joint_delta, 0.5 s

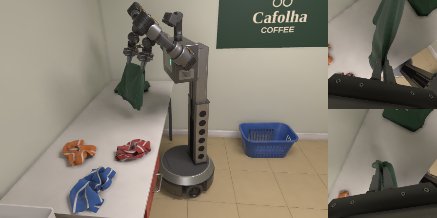R joints 143 14 -115 133 -70 24 87, 425 -184 1224, 25 -27 -93, -91 -39 -13, 8. L joints 135 10 -91 139 -58 10 -20, 341 12 1223, 25 -27 -93, -91 -38 -13, 7. Torso joints 825. Base. Camera 553 1660 1723, -19 -87 -46, -97 23 -4

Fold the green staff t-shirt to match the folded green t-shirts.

R494498495489498496490499 L493503495492498499486499 B408508394
